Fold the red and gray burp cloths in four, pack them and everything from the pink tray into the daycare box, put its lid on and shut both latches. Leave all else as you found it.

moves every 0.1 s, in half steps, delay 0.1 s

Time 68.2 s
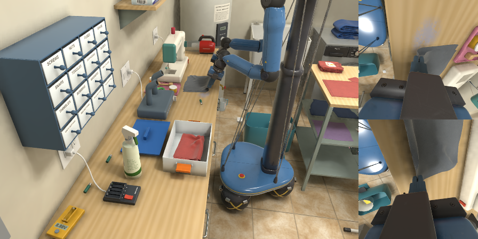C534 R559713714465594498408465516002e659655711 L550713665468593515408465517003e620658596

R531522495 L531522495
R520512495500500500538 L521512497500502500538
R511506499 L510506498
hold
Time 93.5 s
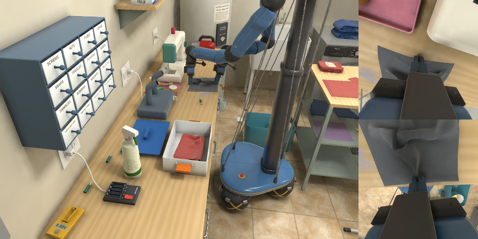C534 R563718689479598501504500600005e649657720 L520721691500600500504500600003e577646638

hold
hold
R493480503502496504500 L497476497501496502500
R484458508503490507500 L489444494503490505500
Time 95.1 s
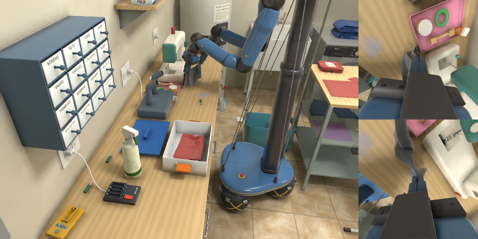C534 R535688705458591496424468557005e637659713 L511688670472595515424469557003e591655620

R456464481516462501500 L506464455514464502500
R458452458513472500500 L504454438512470501500
R457442432512476501500 L500442419513474499500
R459436416511476499500 L496438405512476497500
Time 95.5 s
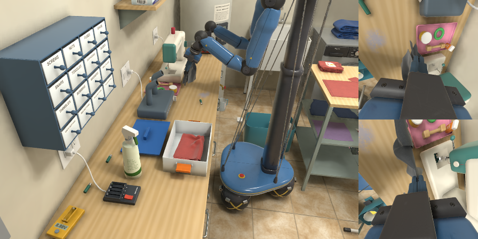C534 R525679699459591495413462531005e623659711 L512680658466593518413462531003e596657615

R468444422508480498500 L492446416508480498500
R479458439506486499495 L495460436504486500500
R490476469 L498476468
R499492494500498500500 L501492493500498500500
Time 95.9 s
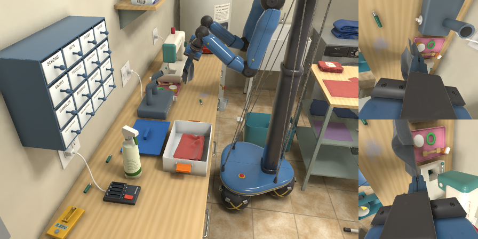C534 R519669685460592496409461517005e609656706 L511669642465592519409462517003e596658611

hold
hold
hold
hold
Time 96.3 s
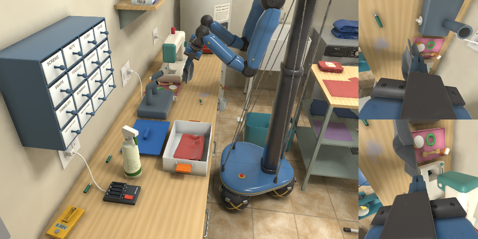C534 R519668684460592495409461516003e608656706 L511668642465592519409462516003e596657611

hold
hold
hold
hold
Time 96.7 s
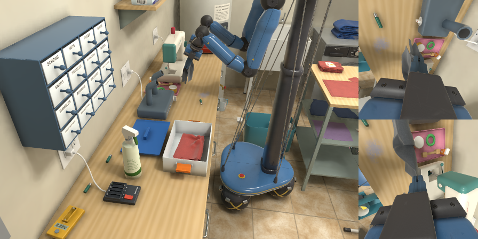C534 R518668684460592495409461516003e608656705 L511668641465592519409462516003e596657611

hold
hold
hold
hold
hold
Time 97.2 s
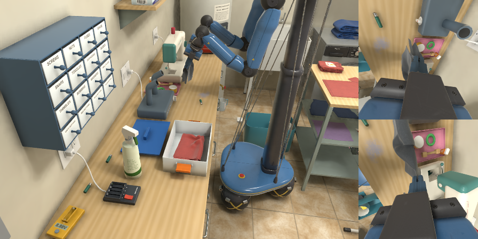C534 R519668684460592495409461516003e608656706 L511668642465592519409462516003e596657611

B500502500
B500506500
B500512500
B500519500
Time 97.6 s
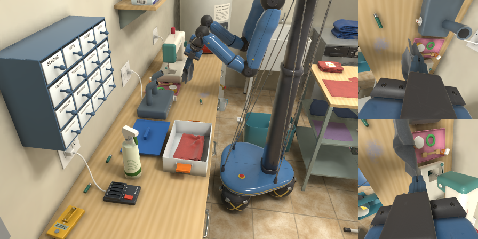C534 R518668683460592495409461516003e608656704 L511668641465592519409462516003e596657610

B500526501
L498500492 B500532501
B500537501
B500542501
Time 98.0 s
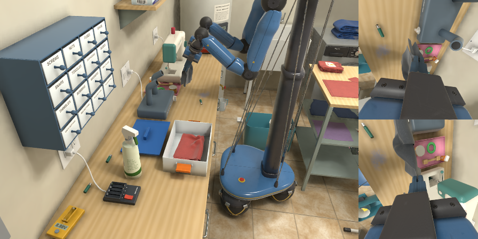C534 R516668672460591495409461516003e605656694 L509668630465592519409462516003e594657599

B500546501
B500550500
B500553500
B500556501
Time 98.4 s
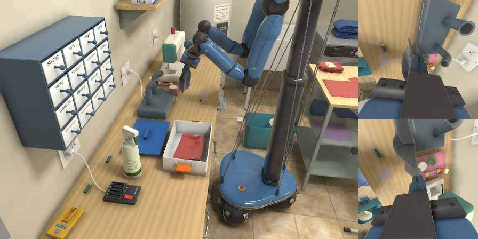C534 R513668652460592495409461516003e602656674 L505668610465592519409462516003e590657579

B500557502
B500557501
B500557501
B500557501
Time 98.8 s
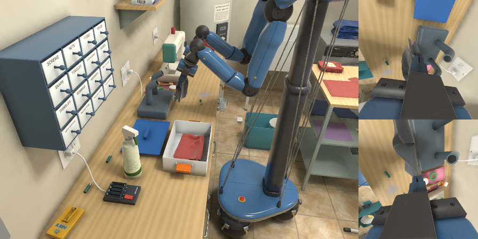C534 R509668629460592495409461516003e597656649 L501668587464592519409462515003e586657554

B500556501
B500553501
B500549501
B500546501
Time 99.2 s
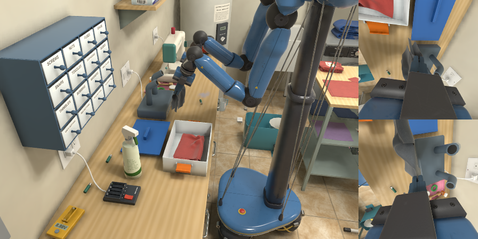C534 R504668601460592495409461515003e593656624 L496668559464592519409462515003e582657529

B500542501
B500537500
B500531500
B500525501
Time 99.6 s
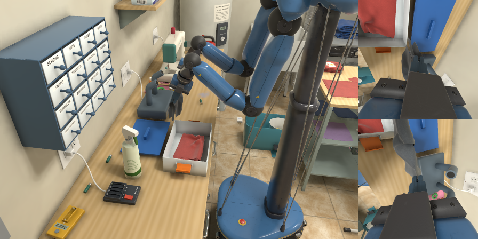C534 R500668582460592495409461515003e589656605 L493668540464592519409462515003e579657511

B500519501
B500512500
B500506500
hold
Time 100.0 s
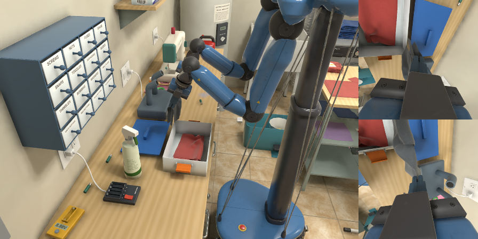C534 R499668573460592495409461515003e588656597 L492668531464592519409462515003e577657502

hold
hold
hold
hold
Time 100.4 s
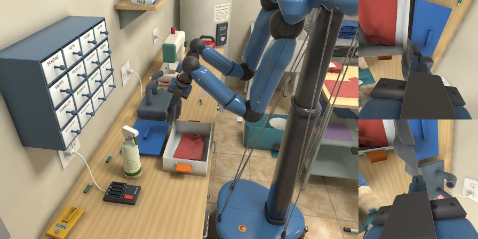C534 R499668574460592495409461515003e588656596 L492668531464592518409462515003e577657501

R514500458 L514500458
R528500417 L528500417
R534502392501498502500 L535502391501500502500
R533502381501498502500 L536504382502500504500
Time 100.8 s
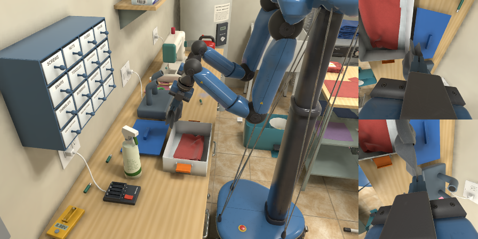C534 R501668565460592495409461515003e588656594 L494668522464592518409462515003e582658499

R526504391 L527506393
R515510414 L517510413
R502520442499498498500 L503518439499498498500
R490532465497498495500 L489530463499498494500
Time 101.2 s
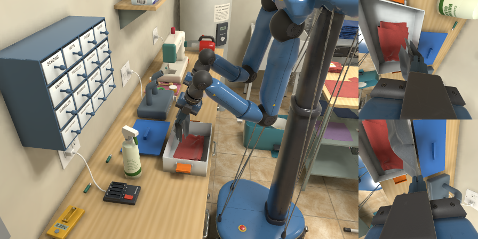C534 R507669541459591496409460514003e587654586 L501670499463591520410460514003e590659497

R477554480498498490500 L477554480497500488500
R473576488498500486500 L473576488495500485500
R486578493497500484500 L486578493497500484500
R505568497496500486500 L505568497498500486500
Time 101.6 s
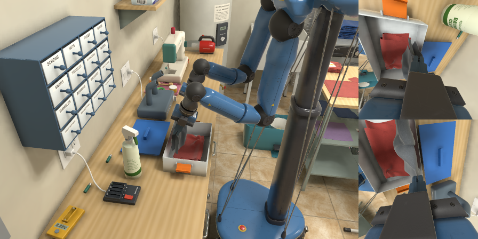C534 R503681535466594494407467514003e584653583 L497681493470594518407467514003e586659496

R525558497498500490500 L525558497498500490500
R540552497498500492500 L540552495497500495500
R548550495498500492500 L549548493497500495500
R552550493498498492500 L554548493498500492500
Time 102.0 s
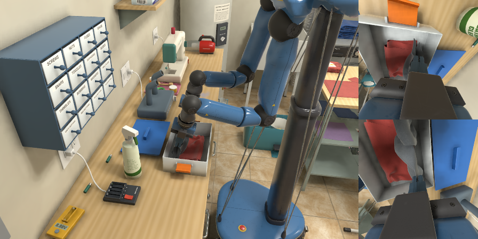C534 R507695534474596493404476515003e586654585 L501696492478596517404476515003e590659496

R553548491497498495500 L554548493498498492500
R552548493499500494500 L551548492499500494500
R546542494498500492500 L543542493499500494500
R537536494498500492500 L535536495498500492500
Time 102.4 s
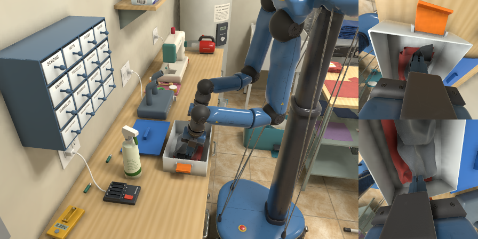C534 R519706533479597492403481515003e593656588 L513707490483597516403481515003e600659499

R524526495499500494500 L524526495497500495500
R513516499499500494529 L514516498498500496529
R506506499498500496500
R502502499 L502502499
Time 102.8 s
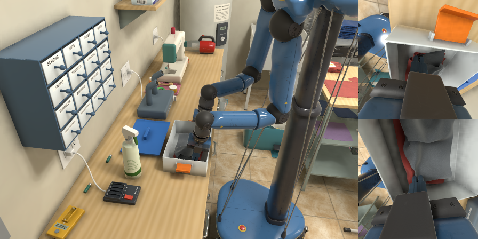C534 R525713532484598491402486515003e595656589 L518713489487598515402485515003e603658500

hold
hold
hold
hold
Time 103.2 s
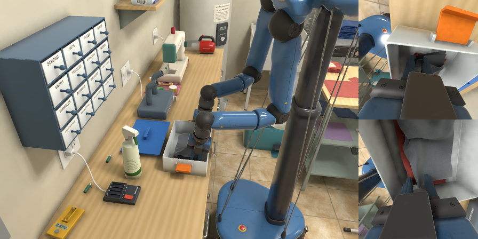C534 R525713532485598490402486515032e595656589 L518713489488598515402486515029e603658500

hold
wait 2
R500468500 L500478500
R501432502 L500456500
R500406509 L503438501
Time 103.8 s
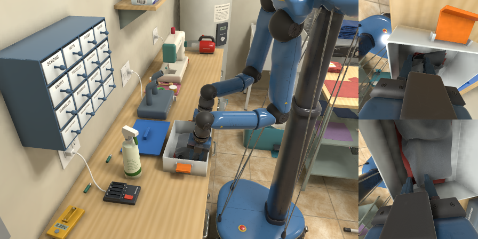C534 R525710532485598490402486515032e595656589 L518711489488598515402486515032e603658500

R498398519500506500538 L502426499
R488426536492526502500 L500426491499502498500
R479464554486546502500 L499438483499508498538
R472486568483556501500 L496460482496520502500
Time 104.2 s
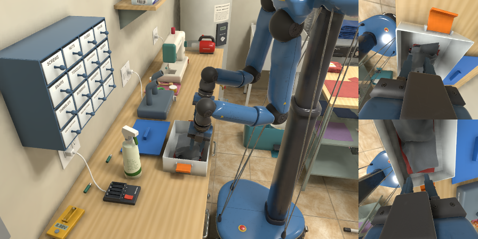C534 R524691536483598489404486524032e594656590 L519696488488598515402486516032e601658499

R471494575481556502500 L496478482494532505500
R473498579482556504500 L498488481492536506500
R473498581484558503500 L497492479491538504500
R475496580484558503500 L496494478491538504500
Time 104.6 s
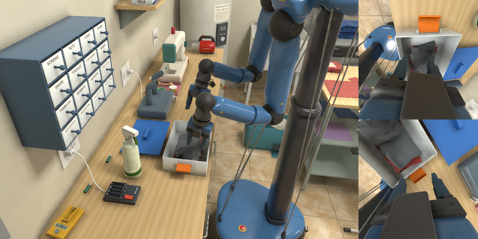C534 R518689552475596484423491563070e599658597 L518690484488598513408484537059e597659498

R478498581484554503500 L497496475491536504500
R483500592486548504500 L496496473492536506500
R487500605491540504500 L495496474492538506500
R492502616495534503500 L495496474491538504500
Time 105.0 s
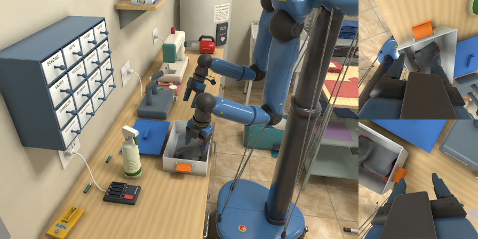C534 R513688571467593484456499590070e606659602 L517689479487599510424484562070e595659498

R499504622499530503500 L496496473491536504500
R502504623499526503500 L496496473491536504500
R504504624499526503500 L495496474492538506500
R507504625501528502500 L495496474492538506500
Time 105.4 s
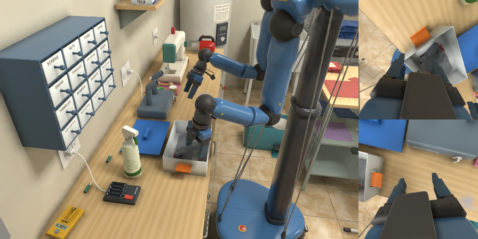C534 R512689594462592489476502597070e611659603 L516688473486599508442486580070e593659497

R507504625501528502500 L495498474491538504500
R505506625499526503500 L495498474491536504500
R498508624499526503500 L495496476492536506500
R484512622501526502500 L495496474492538506500
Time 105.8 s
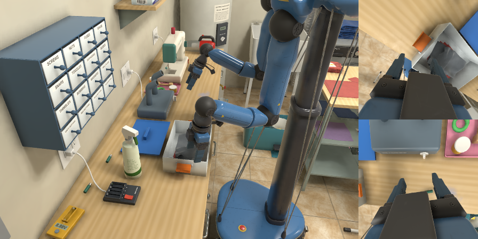C534 R514690622459591495497504600070e611659603 L515687468485599506469490594070e591659496

R467516619500524500500 L495496474491538504500
R445522605500514500500 L495496474491536504500
R429526590 L495498476491536504500
R434524566 L495498480493530503500
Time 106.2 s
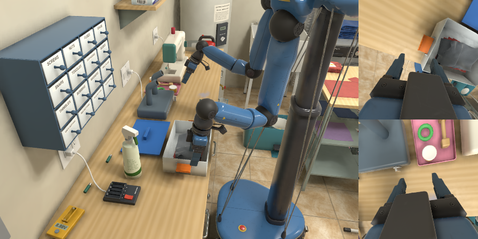C534 R507694651457590502516506599070e599658610 L514686461481598504501496600070e589659495

R447518542 L498498486495520503500
R471508518 L500498491499510503500
hold
hold
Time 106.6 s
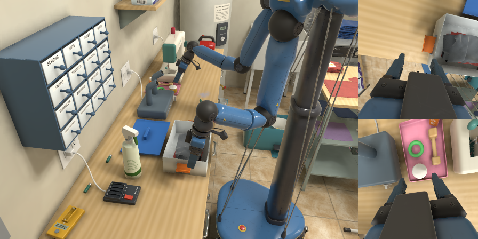C534 R496698662458591502516505599070e588655618 L513686458480598504518499598070e588659494

R500498500
R498500501
hold
R498500501 L499500503
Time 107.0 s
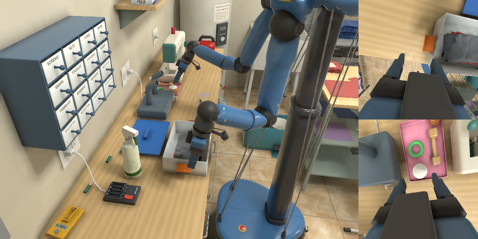C534 R496698661457590502516505599070e588655618 L513686458480598504518499598070e588659494

R498500501 L499500503
hold
hold
R494520501 L500498500
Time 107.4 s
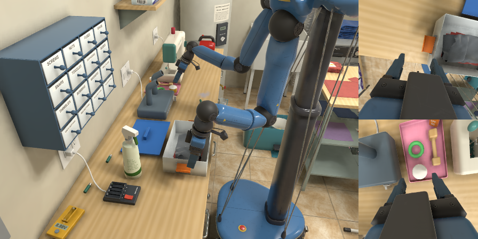C534 R495698661457590502515505599070e588655618 L513686458480598504518499598070e588659494

R490542502
R486554502
R484556503500502500500
R486546502
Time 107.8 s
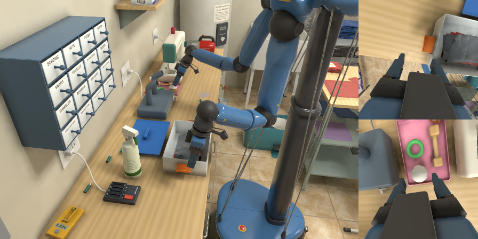C534 R494704662457590502515505599070e586654619 L513686458480598504518499598070e588659494

R489532501
R491520500
R495512498
R497506499
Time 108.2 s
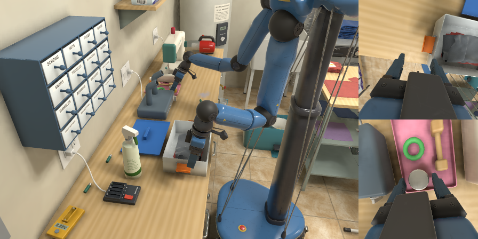C534 R490714662458590503516505599070e583653620 L513686458480598504518499598070e588659494

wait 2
R500498500500500500460
R500500500500500500460
R500500500500500500460
hold
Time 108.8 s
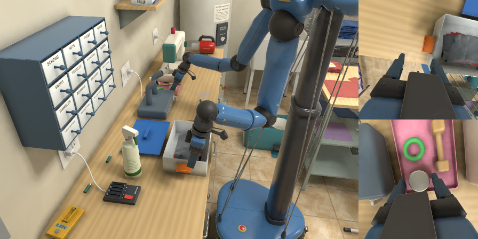C534 R490715662457590503516505599070e583653620 L513686458480598504518499598070e588659494

hold
R500500500500500500460
R500500500500500500490
R500500500500500500490
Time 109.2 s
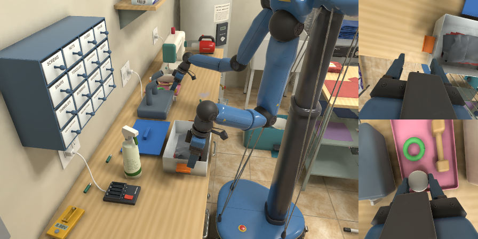C534 R490715662457590503516505599051e583653620 L513686458480598504518499598070e588659494

R500500500500500500490
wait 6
R503500501
hold
R502498499
hold
hold
